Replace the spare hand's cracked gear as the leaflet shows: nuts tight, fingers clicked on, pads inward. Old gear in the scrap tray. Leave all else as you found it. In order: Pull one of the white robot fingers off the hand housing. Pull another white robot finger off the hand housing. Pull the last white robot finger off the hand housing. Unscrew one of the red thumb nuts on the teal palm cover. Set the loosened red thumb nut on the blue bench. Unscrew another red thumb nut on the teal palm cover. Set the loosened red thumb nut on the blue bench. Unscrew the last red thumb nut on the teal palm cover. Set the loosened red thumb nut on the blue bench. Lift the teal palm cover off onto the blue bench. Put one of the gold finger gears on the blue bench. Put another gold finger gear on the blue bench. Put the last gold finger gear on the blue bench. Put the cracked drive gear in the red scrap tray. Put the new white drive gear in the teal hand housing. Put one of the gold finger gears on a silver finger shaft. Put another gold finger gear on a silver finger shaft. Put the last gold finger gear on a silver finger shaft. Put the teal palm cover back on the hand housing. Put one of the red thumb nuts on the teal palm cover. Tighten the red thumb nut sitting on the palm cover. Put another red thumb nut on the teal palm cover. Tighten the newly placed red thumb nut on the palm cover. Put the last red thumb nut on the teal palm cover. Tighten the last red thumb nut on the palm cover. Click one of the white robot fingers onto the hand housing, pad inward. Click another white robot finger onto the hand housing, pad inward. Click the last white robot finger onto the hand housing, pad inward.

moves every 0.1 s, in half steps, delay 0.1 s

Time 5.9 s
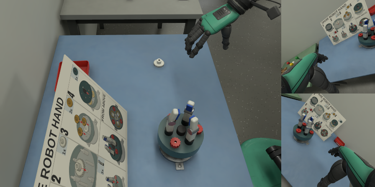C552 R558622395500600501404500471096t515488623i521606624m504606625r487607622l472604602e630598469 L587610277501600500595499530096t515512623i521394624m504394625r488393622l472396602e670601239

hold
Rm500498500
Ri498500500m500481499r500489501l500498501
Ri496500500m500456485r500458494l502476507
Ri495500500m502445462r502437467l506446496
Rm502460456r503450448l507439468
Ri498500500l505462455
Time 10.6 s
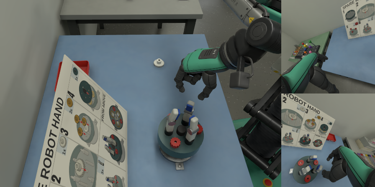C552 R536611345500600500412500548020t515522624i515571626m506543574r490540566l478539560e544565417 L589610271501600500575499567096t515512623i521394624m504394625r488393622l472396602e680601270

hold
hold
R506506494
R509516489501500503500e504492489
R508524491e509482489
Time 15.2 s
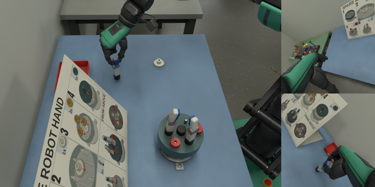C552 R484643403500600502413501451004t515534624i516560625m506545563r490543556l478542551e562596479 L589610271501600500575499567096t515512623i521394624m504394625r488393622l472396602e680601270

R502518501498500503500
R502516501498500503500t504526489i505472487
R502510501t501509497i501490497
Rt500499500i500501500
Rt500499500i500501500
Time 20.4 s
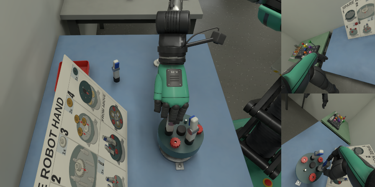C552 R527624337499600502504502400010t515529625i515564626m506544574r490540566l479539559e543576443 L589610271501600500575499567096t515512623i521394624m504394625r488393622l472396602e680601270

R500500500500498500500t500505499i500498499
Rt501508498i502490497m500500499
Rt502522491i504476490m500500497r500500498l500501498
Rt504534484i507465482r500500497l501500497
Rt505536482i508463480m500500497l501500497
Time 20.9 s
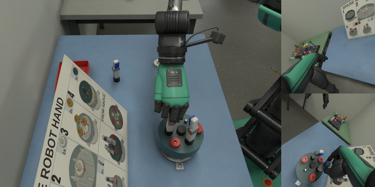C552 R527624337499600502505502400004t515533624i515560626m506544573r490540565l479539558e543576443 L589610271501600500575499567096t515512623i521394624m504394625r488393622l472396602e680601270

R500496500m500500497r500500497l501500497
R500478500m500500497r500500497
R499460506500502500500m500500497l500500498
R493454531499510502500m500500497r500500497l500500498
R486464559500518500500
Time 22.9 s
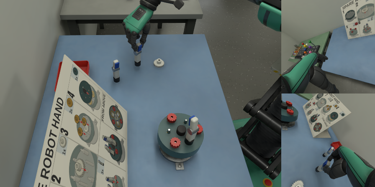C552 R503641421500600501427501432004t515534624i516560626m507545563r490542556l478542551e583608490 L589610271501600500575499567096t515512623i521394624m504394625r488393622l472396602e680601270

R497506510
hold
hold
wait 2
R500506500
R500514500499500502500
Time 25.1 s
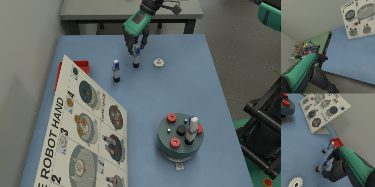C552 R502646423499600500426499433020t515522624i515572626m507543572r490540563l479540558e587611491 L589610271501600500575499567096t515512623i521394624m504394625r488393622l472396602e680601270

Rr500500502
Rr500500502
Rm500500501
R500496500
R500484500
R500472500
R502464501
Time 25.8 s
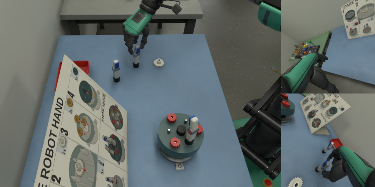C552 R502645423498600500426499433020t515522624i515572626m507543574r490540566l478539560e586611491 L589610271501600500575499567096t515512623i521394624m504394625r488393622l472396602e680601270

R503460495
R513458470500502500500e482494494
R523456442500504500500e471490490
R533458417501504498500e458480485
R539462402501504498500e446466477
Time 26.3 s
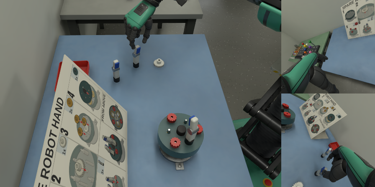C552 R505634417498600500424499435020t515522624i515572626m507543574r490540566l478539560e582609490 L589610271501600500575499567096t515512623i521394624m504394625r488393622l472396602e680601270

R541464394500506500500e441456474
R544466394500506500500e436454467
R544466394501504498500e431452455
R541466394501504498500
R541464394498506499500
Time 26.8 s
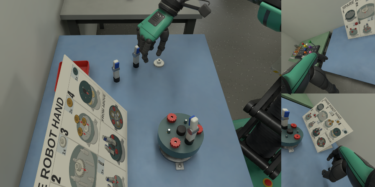C552 R516625389498600501421499438020t515522624i515572626m507543574r490540566l478539560e566598482 L589610271501600500575499567096t515512623i521394624m504394625r488393622l472396602e680601270

R543466395498506499500
R543466395500506500500
R543466395
R541466394500504500500e462430399
R541468394498506499500e474432391
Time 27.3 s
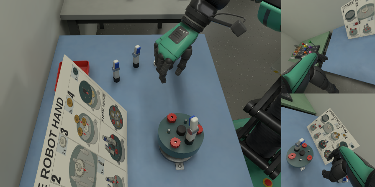C552 R527615360498600501418499442020t515522624i515572626m507543574r490540566l478539560e549579460 L589610271501600500575499567096t515512623i521394624m504394625r488393622l472396602e680601270

R544474394498506499500e483442388
R541486399500504500500e490458392
R531506423500504500500e496476416
R520522454e497494450
R508520482e498502480
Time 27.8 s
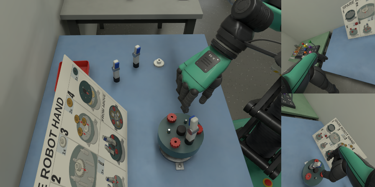C552 R536610335498600502416499446020t515522624i515572626m507543574r490540566l478539560e544565432 L589610271501600500575499567096t515512623i521394624m504394625r488393622l472396602e680601270

R502506497
hold
hold
R500508500500502500500
R500518500
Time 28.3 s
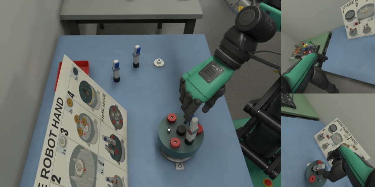C552 R538614331498600501415499447020t515522624i515572626m507543574r490540566l478539560e544565429 L589610271501600500575499567096t515512623i521394624m504394625r488393622l472396602e680601270

R500528500500502500500
R500532500
R500534500
R499532502t500503500i500495499
R499520502t500505500i500493499
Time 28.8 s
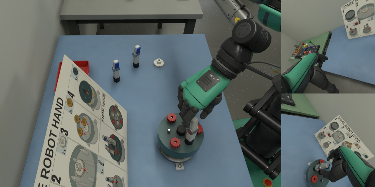C552 R538621331498600501415499448020t515522624i515572626m507543574r490540566l478539560e543568428 L589610271501600500575499567096t515512623i521394624m504394625r488393622l472396602e680601270

hold
R502500501500498500500t500504500i500496500
Rt500504500i500496500
Rt500504500
Rt500504500i501496500
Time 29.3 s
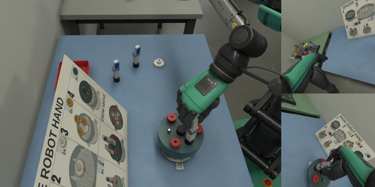C552 R538624331498600501415499447010t515528624i515564625m507543574r490540566l478539560e542569429 L589610271501600500575499567096t515512623i521394624m504394625r488393622l472396602e680601270

R500498500500498500500t500504500i501496500
Rt500504500i500501500
R500500500t500507498i500493498
Rt502520492i503479492m500500497r500501498l501500498
R500496500t504532485i507468484r500500497
R500480500t504535483i507466482m500500497r500500497l501500497
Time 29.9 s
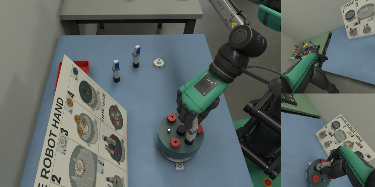C552 R538624331498600501416499446004t515533624i515561625m507543574r490540565l479539559e542569429 L589610271501600500575499567096t515512623i521394624m504394625r488393622l472396602e680601270

R499458502i507466482m500500497r500500497e507480504
R495438516500504500500m500500497r500500497l500500498
R486438536500508500500m500500497r500500497l500500498
R470460563500514500500m500500497r500500497l500500498
R457488588500518500500
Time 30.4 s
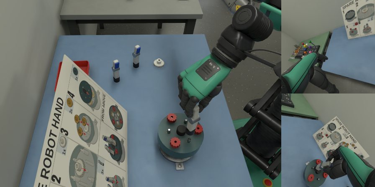C552 R537613334498600501414499449003t515534624i516560625m507543569r490540561l479540555e544566433 L589610271501600500575499567096t515512623i521394624m504394625r488393622l472396602e681601270

R451510599500520500500m500500497r500501497l500501498e511528588
R453524600501520498500
R454528598501520498500m500500497l500501498
R455530596502520501500
R454530598502522501500m500501498r500501499l500501499
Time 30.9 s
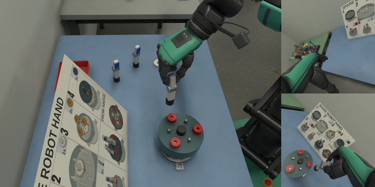C552 R524615360499600500406499465003t515534624i516560625m507544565r490541557l478541552e547575455 L589610271501600500575499567096t515512623i521394624m504394625r488393622l472396602e680601270

R454530598502522501500
R452530597501520498500
R453532595501520498500t505534483m500501500r499502499l500500499
R454536594502520501500
R458542591502520501500
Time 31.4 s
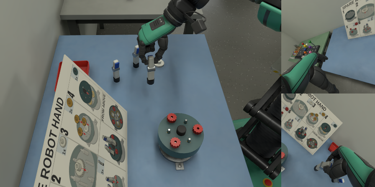C552 R512623386500600501401500484003t515534624i516560625m507545563r490542556l478542551e557589473 L589610271501600500575499567096t515512623i521394624m504394625r488393622l472396602e680601270

R461556582502518501500
R468566567500514500500e538536530
R481562540500508500500e526528520
R493548517
R499528506
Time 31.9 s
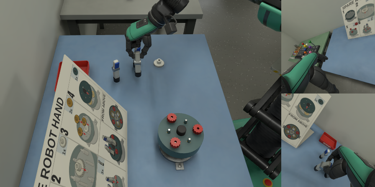C552 R502638406500600501400500498004t515534624i516560625m507545563r490543556l478542551e567599483 L589610271501600500575499567096t515512623i521394624m504394625r488393622l472396602e680601270

hold
hold
hold
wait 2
R498498499
hold
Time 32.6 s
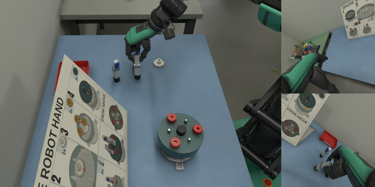C552 R502642406500600501400500498004t515534624i516560625m507545563r490543556l478542551e568600483 L589610271501600500575499567096t515512623i521394624m504394625r488393622l472396602e680601270

R500498500
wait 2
R500506500501502503500
R503514499
R503516499498500503500
R502516501t503526489i505473488
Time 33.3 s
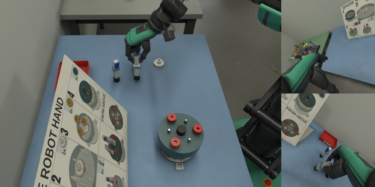C552 R502643406498600501400498499004t515534624i516560625m507545563r490543556l478542551e568599483 L589610271501600500575499567096t515512623i521394624m504394625r488393622l472396602e680601270

R502510501499500502500t501509497i502490497
Rt500499500i500501500
Rt500499500
R500502500t500499500i499502500
Rt500498500i500502500
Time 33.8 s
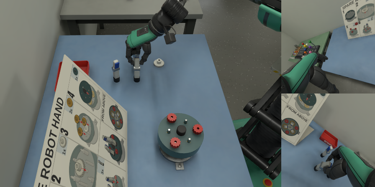C552 R502646406497600500400497499007t515532624i516562625m507545563r490543556l478542551e568600484 L589610271501600500575499567096t515512623i521394624m504394625r488393622l472396602e680601270

Rt500494500i500505500m500500502r500499501l500499501
Rt500490500i500509500m500501504r500499502
Rt500492500i500506500m500500506r500498506l500499504
Rm499500506r500499504l501499503
Rt500499500m499499505r500498506l501499506
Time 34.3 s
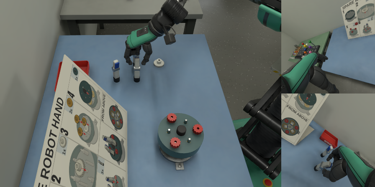C552 R502646406497600500400497499020t515523624i515571625m507546567r490542558l478540552e568600484 L589610271501600500575499567096t515512623i521394624m504394625r488393622l472396602e680601270

Rm500499504r500499505
Rm500500502l501499504
Ri499500500m500500502l501500502
Rr500500501
R500496500m500499501
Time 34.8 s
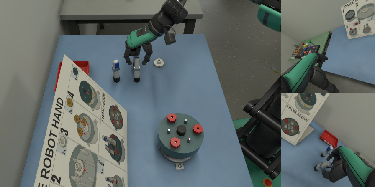C552 R502646406497600500400497499021t515522624i515571625m506545573r490540565l479539559e568600484 L589610271501600500575499567096t515512623i521394624m504394625r488393622l472396602e680601270

R500482500m500499501
R500466500
R502458501
R502460501
R500476500
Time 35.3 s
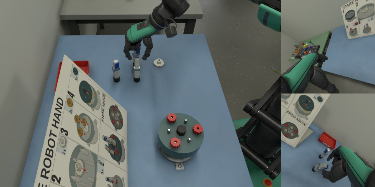C552 R502639406497600500400497499020t515522624i515571625m506543574r490540566l479539559e568600484 L589610271501600500575499567096t515512623i521394624m504394625r488393622l472396602e680601270

hold
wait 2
Rt500499501i500502501m500500501
Rt500492502i501510502m499501512
Rt500480502i503521502m498512533
Rt500472499i507527499m498542547
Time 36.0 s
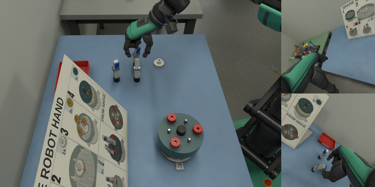C552 R502637406497600500400497499024t515520625i515575627m506543577r490540566l479539559e568599483 L589610271501600500575499567096t515512623i521394624m504394625r488393622l472396602e680601270

Rt500474497i506522496m500554537
Ri506513497m502546517
Ri503506498m502527502
hold
hold
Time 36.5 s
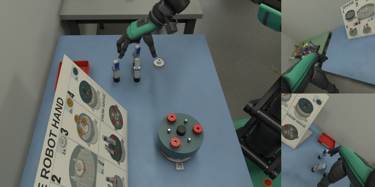C552 R502637406497600500400497499096t515488623i523603625m506601626r490540566l479539559e568599483 L589610271501600500575499567096t515512623i521394624m504394625r488393622l472396602e680601270

hold
R509498480500506500500t500510501i500496500m500495499
R520496454500514500500t500516502i500490500m500489500
R533494424503522499500t500515501m500488500
R544492403501530498500t500512500i500495498m500488500
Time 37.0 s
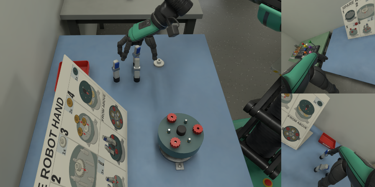C552 R504636402497600500400497504087t515497624i523597627m506601625r490540566l479539559e564596480 L589610271501600500575499567096t515512623i521394624m504394625r488393622l472396602e680601270

R548490391501534498500t500511500i500493499m500488500e420422388 Le500498500
R547490389501534498500t500513500i500489500m500488500e428420369
R547488389501536498500t500512500i500487500m500488500e444432355
R550492388499536497500t500510500i500488500m500488500e460450351
R550494388498534499500t500508500i500488500m500489500e477464354
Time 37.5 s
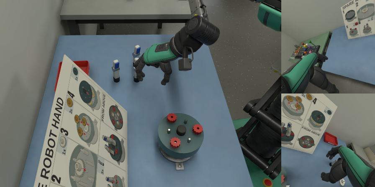C552 R516634373497600502406496534050t515516625i523582625m506581625r490540566l479539559e544578450 L589609271501600500575499567096t515512623i521394624m504394625r488393622l472396602e680601270

R548496391498532499500t501506499i500496500m500496499e492476360
R541506411499526497500t500499500i500499500m500499500e503486381
R530512437499518497500t500502500i500498500m500498500e511484414
R515506467498510499500t501516496i499490498m500491498r500500498l500500499e510484455
R505502491t500501500i500498500m500498500r500500501l500500501
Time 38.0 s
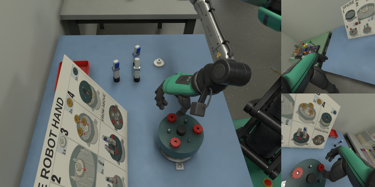C552 R528635347498600502418498557035t515523624i523572625m506572625r490540566l479539559e542571416 L589610271501600500575499567096t515512623i521394624m504394625r488393622l472396602e680601270

Rr500500501l500500501
Ri501503501l500500501
hold
hold
R500508500
R499518502
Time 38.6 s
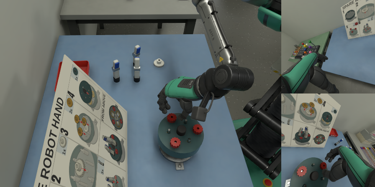C552 R528635346498600501419498559031t515524624i524570625m506570625r490540566l478539560e543570415 L589610271501600500575499567096t515512623i521394624m504394625r488393622l472396602e680601270

R499526502
R500528500t500503500i500497500m500498500
R500518500t500506500i500495500m500495500
R500506500i500495500
Rt500505500i500495500m500495500
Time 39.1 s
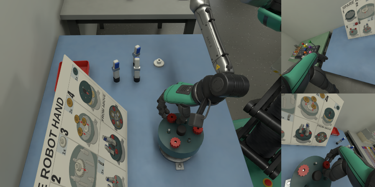C552 R528641346498600501419498558028t515525624i524568625m506569625r490540566l478539560e542573414 L589610271501600500575499567096t515512623i521394624m504394625r488393622l472396602e680601270

Rt500499500i500495500m500495500
Rt500501500i500499500m500499500
Rt501511497i499495498m500496498r500500498l500500498
R502500501502496501500t502521493i498491497m500493496r500500497l501500497
R502498501502472501500t502526490i498488496m500489495r500500497
R500498500500444500500i498488496r500500497l501501497
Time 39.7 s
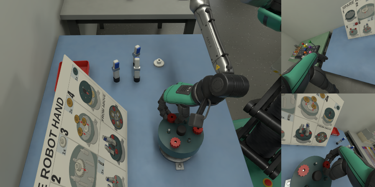C552 R528641346498600501418498558018t516530624i524563625m506563625r490540565l479539558e542573414 L589610271501600500575499567096t515512623i521394624m504394625r488393622l472396602e680601270

R499498502498414499500i498487495r500500497e496494574
R499498502498392499500t502524491r500500497l500500498
R501498503498384499500r500500497l500500498e504510611
R501498503497382501500
R501498503497386501500r500501497l500501498
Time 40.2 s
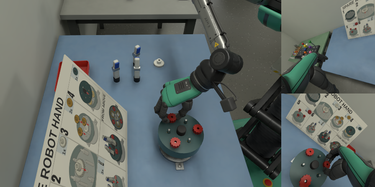C552 R528642346499600502402499481017t515531624i524563625m506563625r490540560l479540555e542573434 L589610271501600500575499567096t515512623i521394624m504394625r488393622l472396602e680601270

R501498503498394499500e517528577
R500498500498404499500
R500498500497412501500i498487496m499489495r500501499l500501498
R499498502498416499500
R497498501498418499500
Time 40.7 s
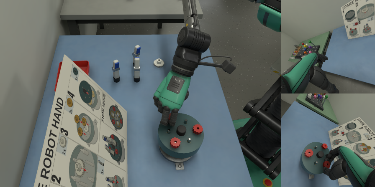C552 R528642347498600503460502409017t515531624i524563625m506564625r490541557l478541552e545580453 L589610271501600500575499567096t515512623i521394624m504394625r488393622l472396602e680601270

R497498501498418499500r500501499e492526486
R497498501498418499500
R497498501500410500500
R498498499500398500500
R498498499501388498500e479506406
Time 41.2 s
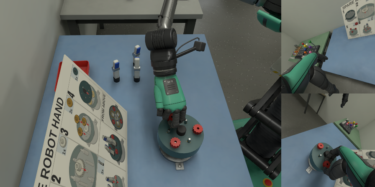C552 R529642347498600502537503407017t516531624i524563625m505563624r490542556l478542551e542585447 L589610271501600500575499567096t515512623i521394624m504394625r488393622l472396602e680601270

R498498499501384498500
R500500500501382498500e491504381
R501500498503380499500
R501498498502394501500
R500498500502418501500t501520493m500490497r499501500e511496423
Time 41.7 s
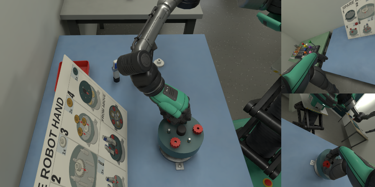C552 R528642347499600501599501489017t516532624i524564626m505563624r490542556l478542551e539587420 L589610271501600500575499567096t515512623i521394624m504394625r488393622l472396602e680601270

R500498500503450499500t500509497i499494498m500495498r500501500
Rt500499500i500501500m500500499r500499500
R502496501502514501500t500499500m500501500r500499500
R501492503502546501500t500499500i500502500m500502500
R501488503502578501500t500499500i500502500m500502500e490494568
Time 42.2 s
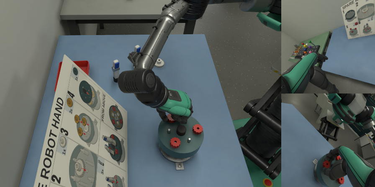C552 R528642347499600502597500523020t516530624i525565626m505565625r490542556l478542551e540587411 L589610271501600500575499567096t515512623i521394624m504394625r488393622l472396602e681601270

R501488503502602501500t500497500i500504500m500504500e492490595
R501490503500614500500t500494500i499504500m500505500r500500503l500499504e498492613
R501494503498618499500t500495500m501503500r500499504l500499503e506496615
R502498504498618499500r500499507l501498506
R502498501497612501500l500499503
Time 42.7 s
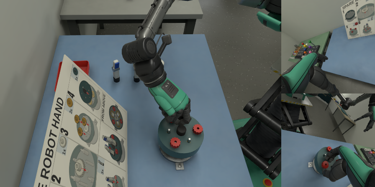C552 R528640347499600503578503437031t516524624i524570626m505570625r490541559l478541553e540585435 L589610271501600500575499567096t515512623i521394624m504394625r488393622l472396602e680601270

R503498502497604501500i500499500r500499504l500500503e522488576
R504498500498594499500r500500502l500500502
R503498499498588499500r500500502
R502500501500584500500
R502500501499584502500l501500501
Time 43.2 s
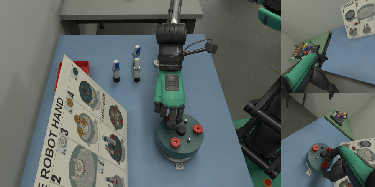C552 R528640347500600502494502400031t516524624i524569626m506570625r490540565l478540558e545583453 L589610271501600500575499567096t515512623i521394624m504394625r488393622l472396602e681601270

R500500500501586503500m500500501
R501500498502592501500
R501500498502598501500
R498500499501606503500e484472421
R498498499502614504500
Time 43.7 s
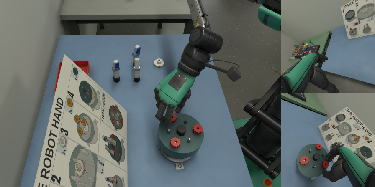C552 R528640347499600501421500438031t516524624i524569626m506570626r490540566l479540559e543580448 L589610271501600500575499567096t515512623i521394624m504394625r488393622l472396602e681601270

R498500499503618502500e486472382
R501506498503620499500i500499500m500499500
R501510498504606500500t499504501i500494500m500494500
R503510499503584502500e505504417
R502506501503554502500t500504500i500494500m500494500
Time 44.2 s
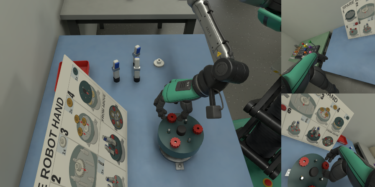C552 R528640346498600500407498537029t515524624i524568626m506569626r490540566l479540559e541576421 L589610271501600500575499567096t515512623i521394624m504394625r488393622l472396602e680601270

R502502501503524499500t500506500i500494500m500494500
Rt500501500i500494500m500494500
Rt501503499i499498499m500498499
Rt502513496i498494497m500494496r500500499l500500499
R503500499500482500500t503523493i498490496m499491495r500500497l500500497
